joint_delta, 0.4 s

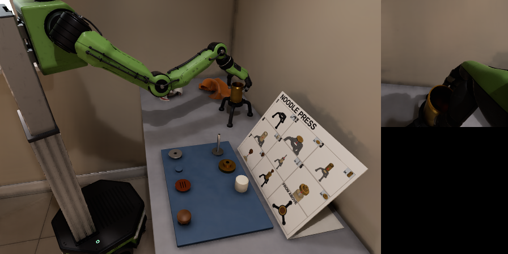R joints 44 18 69 -78 44, 700 -353 172, 19 17 -97, 67 -74 0, 54, tips 11 11 124, 21 82 125, 3 79 125, -12 76 122. Torso joints 774. Base. Camera -129 -1072 701, 49 65 -58, 80 -60 0

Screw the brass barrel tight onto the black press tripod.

R533500503458452524t504489500i500511500m500513500r500517500 B500500500
